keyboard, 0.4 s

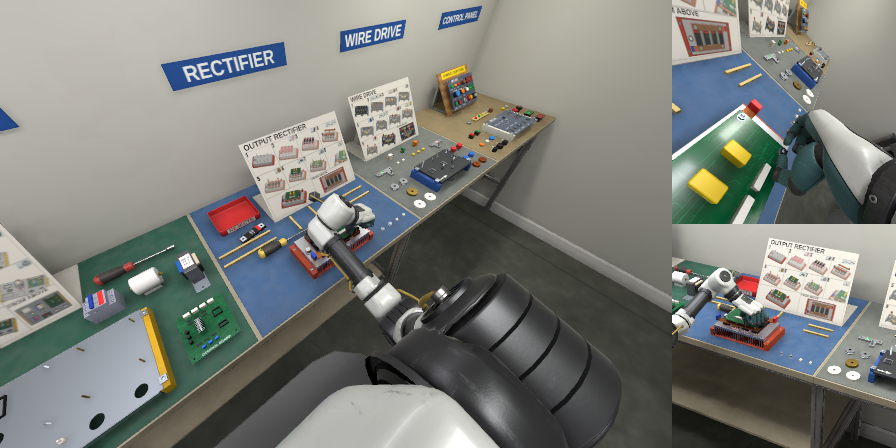R 68 617 533, 6 100 7, 65 -9 76, 6, tips 17 32 107, 18 63 108, 6 43 74, -10 40 66, -21 39 59. Base. Head -39 48. Camera 698, 0 75 67, 100 0 0

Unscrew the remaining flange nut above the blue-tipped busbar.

> s1 x6 thumb -1 5 1 index 0 -6 1
